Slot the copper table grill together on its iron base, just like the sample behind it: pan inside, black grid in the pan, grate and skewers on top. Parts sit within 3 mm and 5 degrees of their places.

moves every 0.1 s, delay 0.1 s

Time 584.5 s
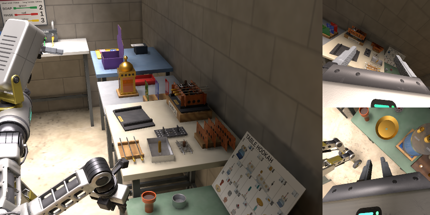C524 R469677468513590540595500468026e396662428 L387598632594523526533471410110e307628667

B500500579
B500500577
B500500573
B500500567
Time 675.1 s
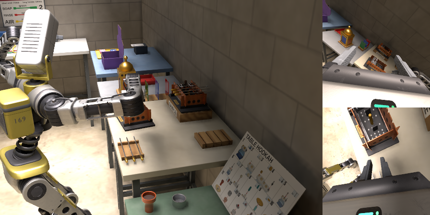C524 R464679648494590544599499516024e471628552 L367598695581523554558471424110e277628701

R509511446498499501500
R509512447498498500500
R509513447
R509515447498498500500
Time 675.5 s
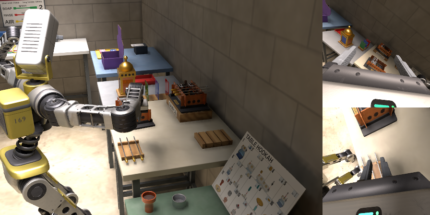C524 R468683625493591542598499518024e465633530 L367598695581523554558471424110e277628701

R509516448
R509517450498499500500
R509518451498499500500
R508518458499499500500
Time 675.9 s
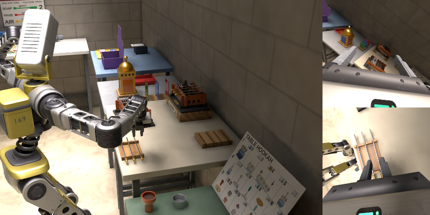C524 R472690603492591540598499520024e453638512 L367598695581523554558471424110e277628701

R505518470499499500500
R503516483
R502512492
R501508497
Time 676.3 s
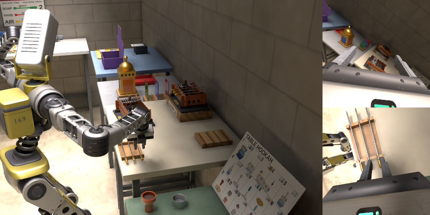C524 R474697589492592539598500521024e445640504 L367598695581523554558471424110e277628701

hold
R500501501
hold
hold
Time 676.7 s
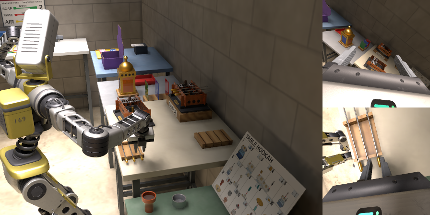C524 R474700589492592539598500521024e445640504 L367598695581523554559471424110e277628701

hold
R502502499500499500500
R505505498500498500500
R507513497501497500500
R506519497501497500500
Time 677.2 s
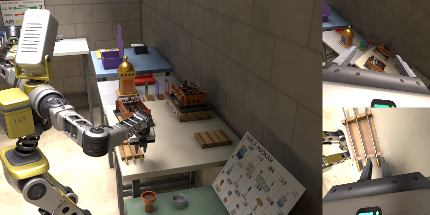C524 R476701588491592539597500523024e445640505 L367598695581523554559471424110e277628701

R504520498
R501517500
R500511500
R500505500
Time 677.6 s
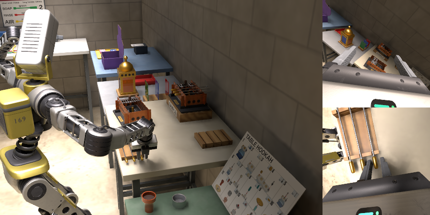C524 R477709587490592539597500525024e446641506 L367598695581523554559471424110e277628701

hold
hold
R500500500500500500476
hold
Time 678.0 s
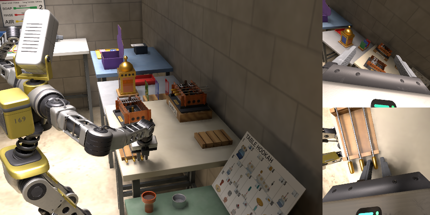C524 R477710587490592539597500525024e447641506 L367598695581523554559471424110e277628701

hold
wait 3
R501498500
R500494500
R499482502
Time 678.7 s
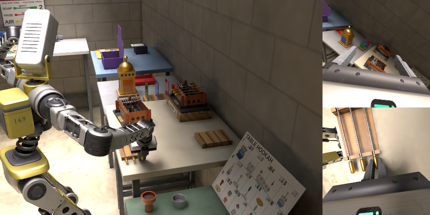C524 R476710587490592539597500525010e446641506 L367598695581523554559471424110e277628701

R498472507500502500500
R493469517500507501500
R489470528500511501500
R486474538500515500500
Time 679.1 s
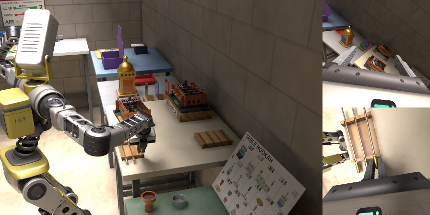C524 R475700591492592539598500520010e446640506 L367598695581523554559471424110e277628701

R483478544500518500500e523491523 Le500500500
R482481547501519500500e526487529
R483483547501519500500
R482486546500519501500
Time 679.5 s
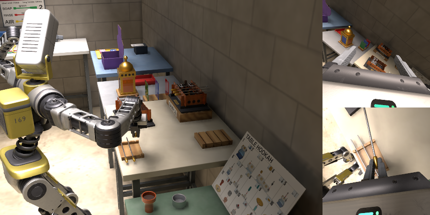C524 R469690609502592540600499496010e456637515 L367598695581523554559471424110e277628701

R482487546500520501500
R483488546501520500500
R483490545501520500500
R482491545500519500500
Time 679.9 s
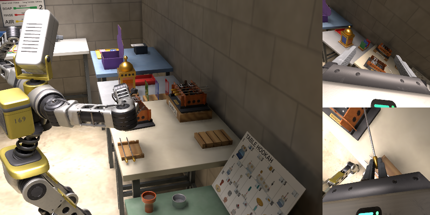C524 R461684629513592538595500468010e467631537 L367598695581523554559471424110e277628700

R482493546500519500500e507484567
R482494546501519500500e500485566
R482496545501520500500e494488565
R482498545501520500500e489492563
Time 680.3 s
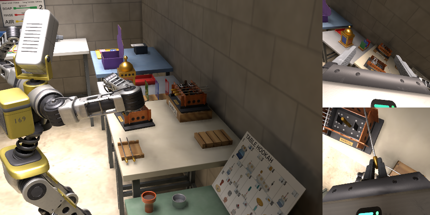C524 R453681648524592532582499442010e471624565 L367598695581523554559471424110e277628700

R482499545501519500500
R482501545500519500500
R482502544500519500500
R482504543501518500500
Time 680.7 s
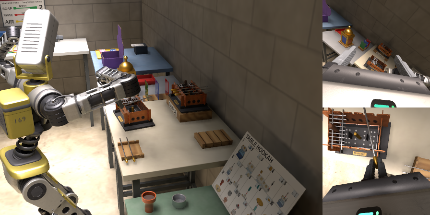C524 R446681668532592524561499421010e464622592 L367598695581523554559471424110e277628700

R483506541501517500500
R487509532501513500500
R491511521500509500500
R496511510
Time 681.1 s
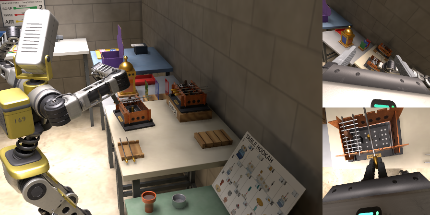C524 R439683683536592516542500409010e452625612 L367598695581523554559471424110e277628700

R499509504
R500506501501500500500
hold
hold
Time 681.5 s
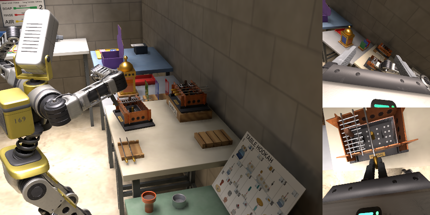C524 R437687687537592514536500407010e449627615 L367598695581523554559471424110e277628700

hold
R501500500
R501501500500500499500
R500503500
R500505500500501500500
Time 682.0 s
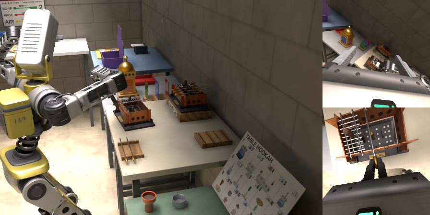C524 R438688687537592515536500407010e449627615 L367598695581523554559471424110e277628701

R500506500500501500500
R500506500
R500506500
R500506500
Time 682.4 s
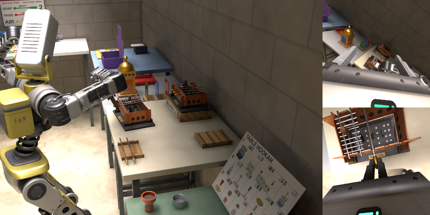C524 R438690687538591514535500406010e449629616 L367598695581523554559471424110e277628701

R500505500
R500503500
hold
hold
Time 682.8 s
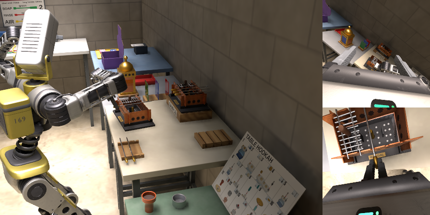C524 R438691687538591515535500406010e449629616 L367598695581523554559471424110e277628701

R500500500500500500500
hold
hold
hold
R501500500500500500513
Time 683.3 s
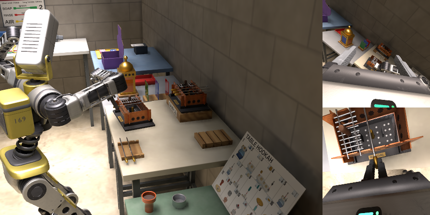C524 R438691687538591515535500406010e449629616 L367598695581523554558471424110e277628701

hold
R500500500
hold
R500499500
R501497500
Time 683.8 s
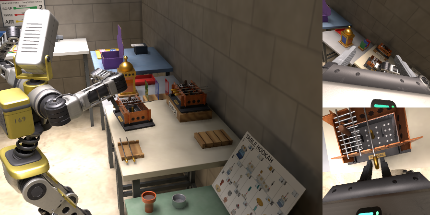C524 R438691687538591515535500406023e449629616 L367598695581523554559471424110e277628701

R501491499
R501481497500499500500
R502476491500496500500
R506480480500492500500
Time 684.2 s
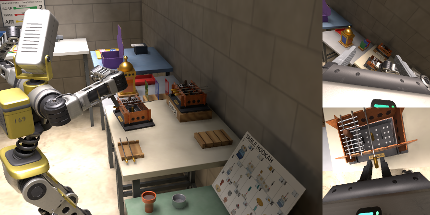C524 R438687687538591515536500407023e449627615 L367598695581523554559471424110e277628701

R510489469499488500500
R513498460499484500500
R514505455499481500500
R514508453499481500500
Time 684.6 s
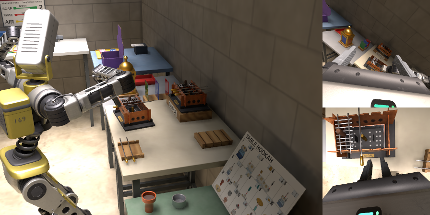C524 R442682675536591521551500414023e459623602 L367598695581523554558471424110e277628701

R513508453499481500500
R513507453499481500500
R514507453499481501500e513505437
R514508453499481501500e507506434
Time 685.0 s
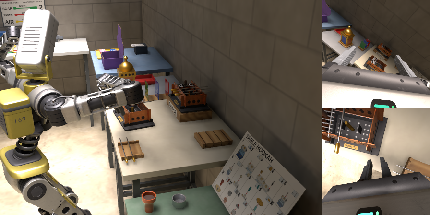C524 R448685655529591530574499433023e469625577 L367598695581523554558471424110e277628701

R514507453499481500500
R514507452499482500500
R513507452499482500500
R513507453499481500500
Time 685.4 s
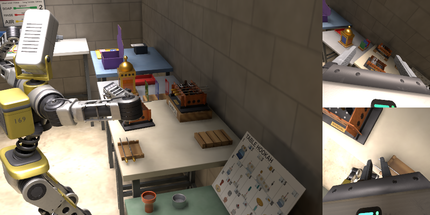C524 R455688631518592536591499459023e470629548 L367598695581523554558471424110e277628700

R514507453499480500500
R514507452499481500500
R513507452499481500500
R514507452499481500500
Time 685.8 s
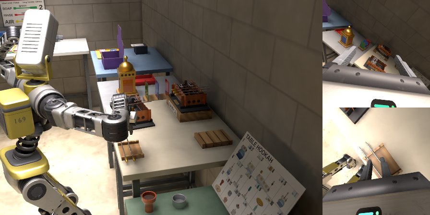C524 R460691611507592539599499486023e459636520 L367598695581523554558471424110e277628700

R514507452499481500500
R513508453499481500500
R511509459500483500500
R509511469500487500500
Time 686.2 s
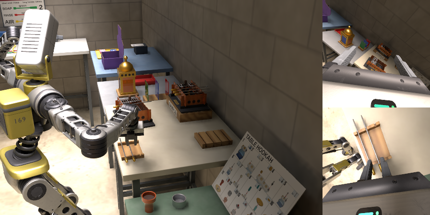C524 R466694591496592539599499513023e443641503 L367598695581523554558471424110e277628700

R506512480499491500500
R503510491
R501508497
hold
